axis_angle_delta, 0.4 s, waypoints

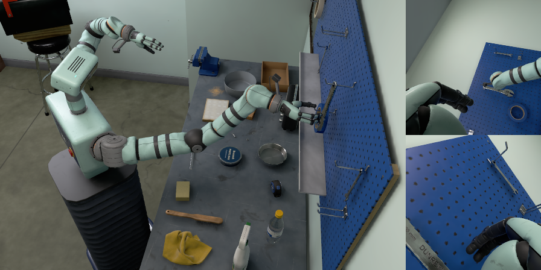R 596 -647 705, 89 -45 -10, -45 -89 2, 36, tips 12 15 104, 18 63 105, 3 64 105. L 351 -22 694, 61 -53 -59, 3 76 -64, 81, tips 13 10 103, 18 -89 104, 3 -90 105. Camera -212 -1172 1537, 39 57 -73, 82 -57 -1

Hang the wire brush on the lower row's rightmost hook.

right position: -4.4 2.9 -2.1; rotation: -0.34 0.57 0.75 8.7; gripper: 4.5; thumb: 0.0 -0.5 0.0; index: 0.0 0.5 0.0; middle: 0.0 0.4 0.0
left position: -0.1 0.0 0.0; rotation: -0.04 1.00 0.06 0.4; index: 0.0 0.0 0.0; middle: 0.0 0.0 0.0
